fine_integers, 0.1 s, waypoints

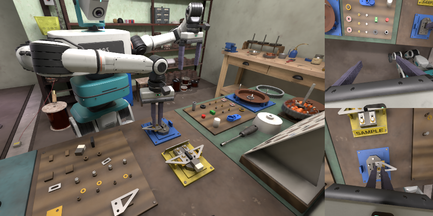R 428 68 40, 0 0 -100, -47 -88 0, 14. L 315 401 219, 0 0 -100, 0 -100 0, 128. Base. Camera 832 -282 444, -62 59 -52, 68 74 2
42813,6850,4047,-30439,7681,-30,1387,31543,40072,21871,31414,3,-3,12800,0,0,0

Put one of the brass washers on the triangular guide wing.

42813,6851,4046,-30437,7682,-28,2387,31617,40063,21850,31415,3,-4,12800,-54,2,-4
